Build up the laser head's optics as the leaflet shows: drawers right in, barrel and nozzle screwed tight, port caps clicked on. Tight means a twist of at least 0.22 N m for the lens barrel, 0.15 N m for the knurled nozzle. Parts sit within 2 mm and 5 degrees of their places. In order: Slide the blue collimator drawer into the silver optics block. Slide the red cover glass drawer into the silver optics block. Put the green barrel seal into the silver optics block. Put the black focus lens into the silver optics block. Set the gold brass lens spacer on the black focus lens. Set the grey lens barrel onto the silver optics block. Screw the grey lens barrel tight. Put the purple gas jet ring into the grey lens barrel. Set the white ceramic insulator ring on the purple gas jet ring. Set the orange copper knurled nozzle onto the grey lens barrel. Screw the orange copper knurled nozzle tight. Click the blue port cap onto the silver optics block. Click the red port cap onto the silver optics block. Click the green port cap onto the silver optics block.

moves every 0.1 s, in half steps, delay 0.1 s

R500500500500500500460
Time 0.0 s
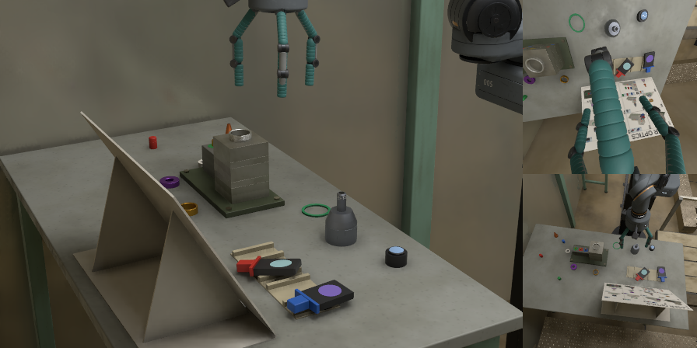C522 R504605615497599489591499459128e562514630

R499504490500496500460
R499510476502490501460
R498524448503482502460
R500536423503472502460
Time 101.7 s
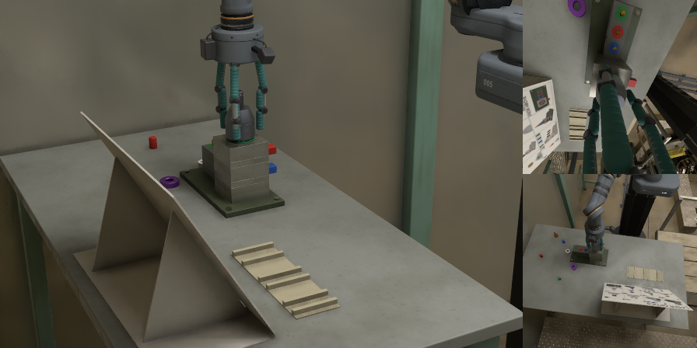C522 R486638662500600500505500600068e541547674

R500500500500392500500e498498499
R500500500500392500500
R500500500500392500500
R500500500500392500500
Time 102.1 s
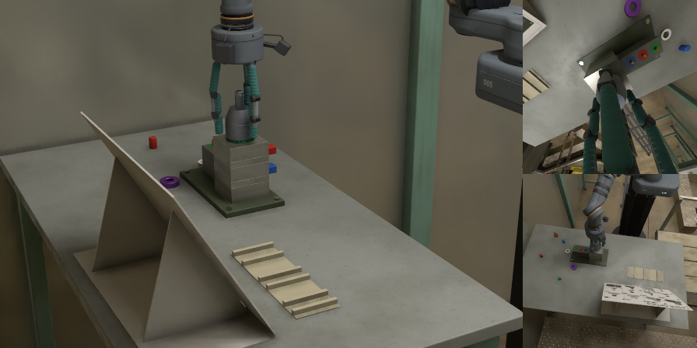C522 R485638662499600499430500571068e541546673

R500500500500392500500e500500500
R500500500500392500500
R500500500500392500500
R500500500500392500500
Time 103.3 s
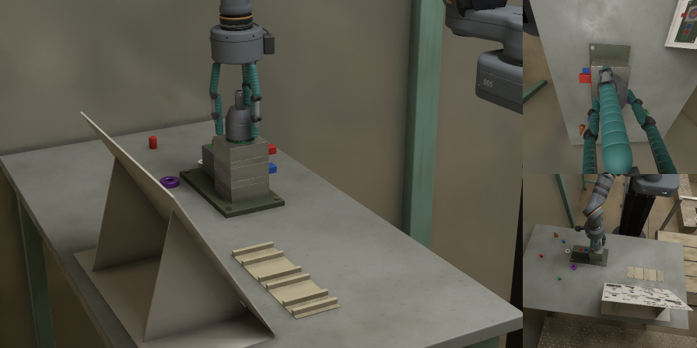C522 R485638662500600500469500405068e540544673

R500500500500504500460
R500500500500506500460
R500500500500508500460
R500500500500516500460
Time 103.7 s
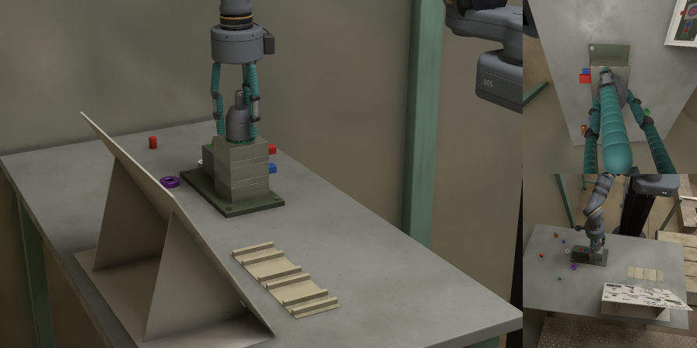C522 R485638662500600500466500406059e540544673

R502500501500550500460
R502500501500588500490e501506503
R502500501501606498490
R502500501501608498490
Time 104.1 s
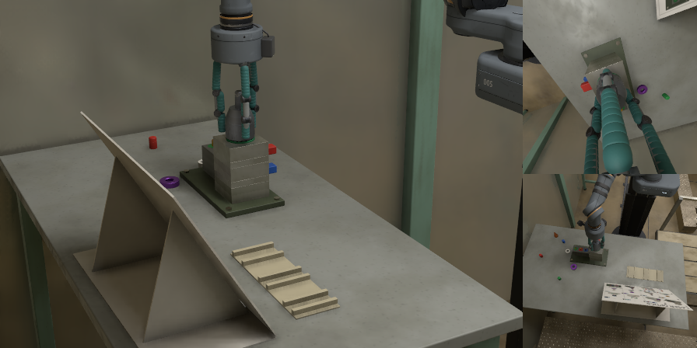C522 R485638662500600499434499424056e540544673

R502502501501608498500
R502502501501608498500e502508501
R502502501501606498500
R502502501501606498500
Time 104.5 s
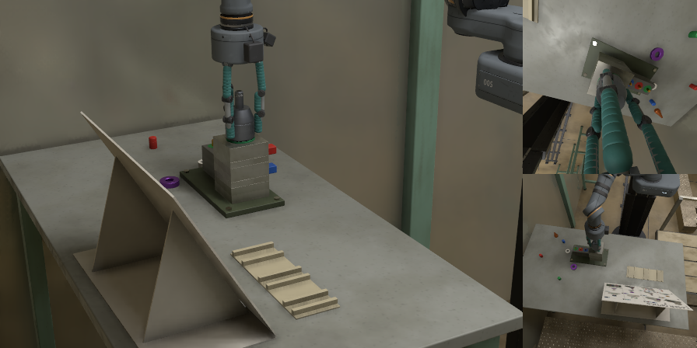C522 R485638662499600500400499508056e541545673

R502502501501606498500
R502502501501608498500e502508501
R502502501499606497500
R502502501499606497500
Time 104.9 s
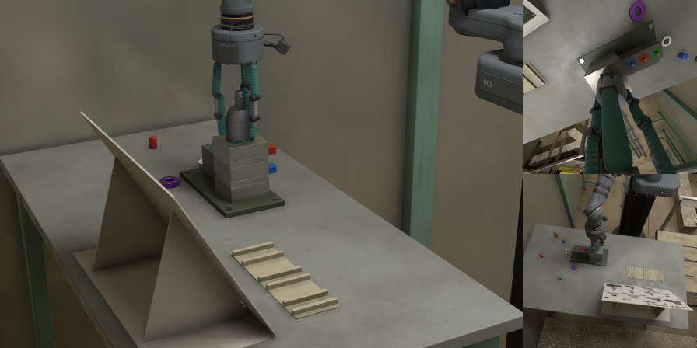C522 R485638662499600500438500578056e541546673

R502502501499608497500e501508503
R502502501499608497500
R502502501499608497500
R502502501499608497500e502510504
